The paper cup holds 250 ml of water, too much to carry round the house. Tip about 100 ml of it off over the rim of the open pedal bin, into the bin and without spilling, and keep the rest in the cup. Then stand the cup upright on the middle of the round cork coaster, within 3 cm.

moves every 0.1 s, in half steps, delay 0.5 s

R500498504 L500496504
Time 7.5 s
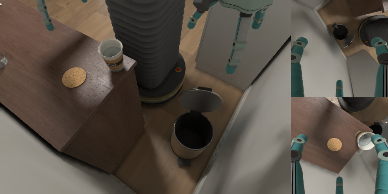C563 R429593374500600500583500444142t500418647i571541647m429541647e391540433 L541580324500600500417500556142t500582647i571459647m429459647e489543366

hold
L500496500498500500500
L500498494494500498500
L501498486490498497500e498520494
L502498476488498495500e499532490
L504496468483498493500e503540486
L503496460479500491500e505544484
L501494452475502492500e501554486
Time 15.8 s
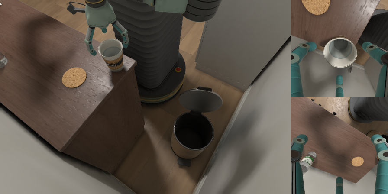C563 R387590416500600500583500444142t500418647i571541647m429541647e360540481 L461623366497600497469502595110t500563647i555468647m446469647e530572349

L506562504t500495500i496503500m503502500e502534502
L508580503t500493500i493504500m506503500
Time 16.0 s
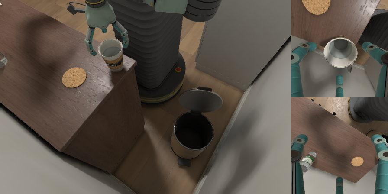C563 R387590417500600500583500444142t500418647i571541647m429541647e360539481 L461623366497600497469502595110t500563647i555468647m446469647e531572349

L506578504t500492500m509505500
L506566504t500493500
L504540502t500494500i496503500m504502500
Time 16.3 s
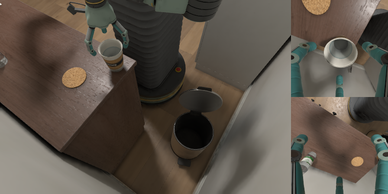C563 R387590417500600500583500444142t500418647i571541647m429541647e360539481 L461623365497600497469502595109t500562647i554469647m446469647e531572349

Lt500505500i498501500
Lt500499500i491505500m507504499
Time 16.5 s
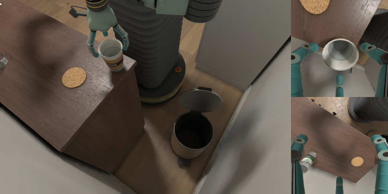C563 R387590417500600500583500444142t500418647i571541647m429541647e360540481 L462629366497600497469502595100t500558647i550471647m449471647e531575349

Lt500497500i497502500m503501500
Li498501500m501501500
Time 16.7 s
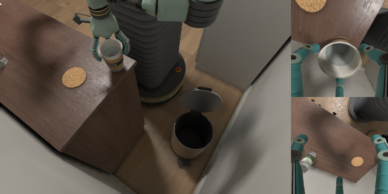C563 R387589417500600500583500444142t500418647i571541647m429541647e360540481 L462634366497600497469502595092t500554647i547473647m453473647e532578350

Lt500499500i498501500m502501500
Lt500498500i499500500m499500500
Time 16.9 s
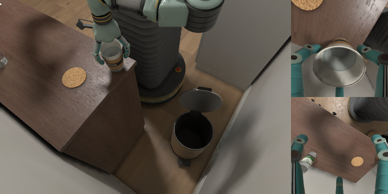C563 R387590417500600500583500444142t500418647i571541647m429541647e360540481 L462639366497600497469502595085t500550647i545474647m457475647e532581350

Lt500496500m504502500
Lt500495500m504503500
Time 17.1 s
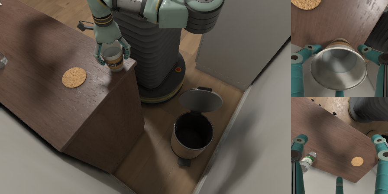C563 R387590417500600500583500444142t500418647i571541647m429541647e360540481 L462639366497600497469502595084t500552647i542475647m458476647e532582350

Lt500499500
Lt500497499i495503499
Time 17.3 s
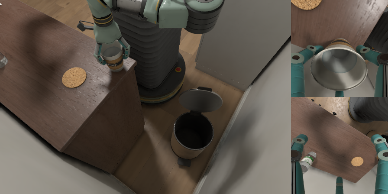C563 R387590417500600500583500444142t500418647i571541647m429541647e360540481 L462639366497600497469502595076t500546647i541476647m461478647e532582350

Lt500494499i491506499m508504499
Lt500493499i490506499m509505498
hold
Li492505499
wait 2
L502480500
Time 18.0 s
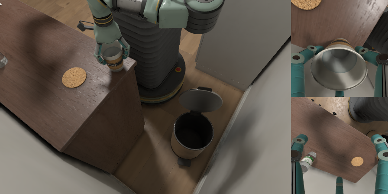C563 R387590417500600500583500444142t500418647i571541647m429541647e360540481 L462640366497600497469502595072t500545647i539478647m463479647e532582350

L508462493
L520438475500506500500
L539428453500514500500
L559436430500526500500e566480501
L576456416500536500500
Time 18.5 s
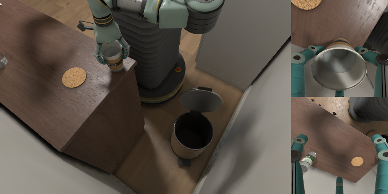C563 R387590417500600500583500444142t500418647i571541647m429541647e360540481 L462639366497600497469502595072t500545647i539478647m463479647e532582350

L586484414500544500500
L589508420500550500500
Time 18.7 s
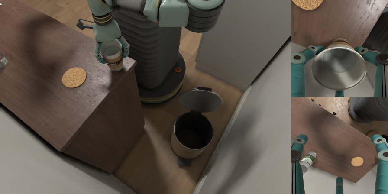C563 R387590417500600500583500444142t500418647i571541647m429541647e360540481 L463637365497600497469502595071t500545647i539478647m463479646e532580350

L587526428500552500500
L586536436500552500500
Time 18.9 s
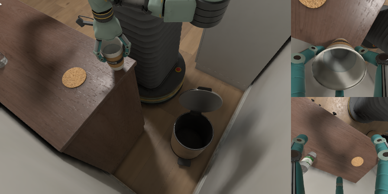C563 R387590417500600500583500444142t500418647i571541647m429541647e360540481 L467630360496600497475502597071t500544647i538478647m464479646e538575349

L584544444500550498500
L585552450500550498500e562548524
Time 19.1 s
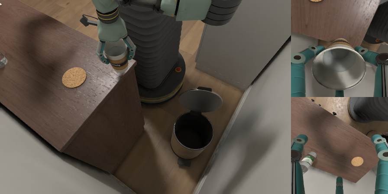C563 R387589417500600500583500444142t500418647i571541647m429541647e360539481 L471628355496600497482502598071t500544647i538478647m464479646e542576350

L585560456498550496500
L585566460498550496500
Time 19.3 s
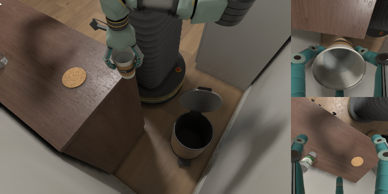C563 R387590417500600500583500444142t500418647i571541647m429541647e360539481 L478629348496600498496502600070t500544647i538479647m464479646e549577351

L586570464498552494500
L586574466499552492500
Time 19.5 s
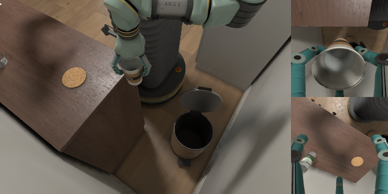C563 R387590417500600500583500444142t500418647i571541647m429541647e360539481 L485632343495600499510501599070t500544647i538479647m464479646e556580352

L588582472499552490500
L587586476499552490500i493503499m506505499
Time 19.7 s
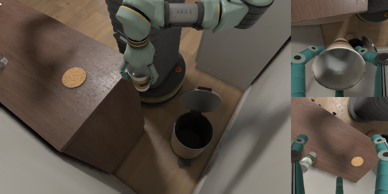C563 R387589417500600500583500444142t500418647i571541647m429541647e360539481 L492637339496600500523501597070t500544647i538479647m464479646e561583354

L589590480499552488500
L587594484501552488500
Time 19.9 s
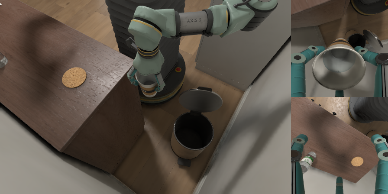C563 R387590417500600500583500444142t500418647i571541647m429541647e360540481 L499642335497600500536501593070t500544647i538479647m464479646e566588357

L589598488501552486500
L590600492501550486500
